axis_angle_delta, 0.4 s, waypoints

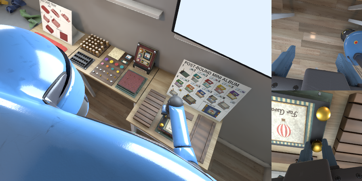R 422 5 78, 0 0 -100, -36 93 0, 25. L 258 698 200, 0 0 -100, 0 -100 0, 94. Base. Camera 85 35 938, 40 25 -88, 54 -84 0

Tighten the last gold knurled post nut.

right position: -0.1 0.0 0.1; rotation: 0.00 0.00 -1.00 4.0; gripper: 0.0
left position: 0.0 0.0 0.0
base: 0.1 0.0 0.1
